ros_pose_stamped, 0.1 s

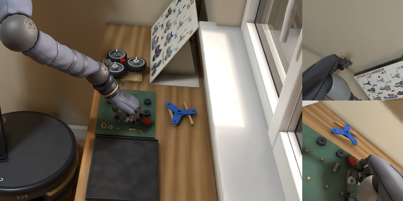R 394 -479 784, 0 0 -100, 94 -34 0, 7, tips 18 30 107, 18 61 108, 6 43 69, -10 40 62, -21 40 56. L 610 -24 1313, 0 0 -100, -100 0 0, 96, tips 15 12 123, 21 -106 124, 4 -106 125, -13 -107 122, -28 -104 102. Camera 111 -1605 1815, 24 74 -63, 97 -24 8
right_pose: {position: {x: 0.3936, y: -0.4788, z: 0.7840}, orientation: {x: 0.817, y: 0.576, z: -0.001, w: 0.001}}
right_gripper: {position: 0.0071}
right_thumb: {thumb_x: 0.0179, thumb_y: 0.0302, thumb_z: 0.1068}
right_index: {index_x: 0.0185, index_y: 0.0612, index_z: 0.1082}
right_middle: {middle_x: 0.0065, middle_y: 0.0433, middle_z: 0.0694}
right_ring: {ring_x: -0.0096, ring_y: 0.0403, ring_z: 0.0620}
right_little: {little_x: -0.0210, little_y: 0.0395, little_z: 0.0558}
left_pose: {position: {x: 0.6102, y: -0.0236, z: 1.3126}, orientation: {x: -0.707, y: 0.707, z: 0.001, w: 0.000}}
left_gripper: {position: 0.0960}
left_thumb: {thumb_x: 0.0150, thumb_y: 0.0120, thumb_z: 0.1231}
left_index: {index_x: 0.0211, index_y: -0.1057, index_z: 0.1242}
left_middle: {middle_x: 0.0040, middle_y: -0.1062, middle_z: 0.1253}
left_ring: {ring_x: -0.0125, ring_y: -0.1069, ring_z: 0.1215}
left_little: {little_x: -0.0281, little_y: -0.1044, little_z: 0.1022}

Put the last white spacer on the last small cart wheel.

right_pose: {position: {x: 0.3970, y: -0.4374, z: 0.8018}, orientation: {x: 0.815, y: 0.580, z: 0.000, w: 0.001}}
right_gripper: {position: 0.0043}
right_thumb: {thumb_x: 0.0180, thumb_y: 0.0315, thumb_z: 0.1057}
right_index: {index_x: 0.0189, index_y: 0.0583, index_z: 0.1072}
right_middle: {middle_x: 0.0065, middle_y: 0.0433, middle_z: 0.0690}
right_ring: {ring_x: -0.0097, ring_y: 0.0411, ring_z: 0.0612}
right_little: {little_x: -0.0214, little_y: 0.0402, little_z: 0.0551}
left_pose: {position: {x: 0.6103, y: -0.0230, z: 1.3126}, orientation: {x: -0.707, y: 0.707, z: 0.001, w: 0.000}}
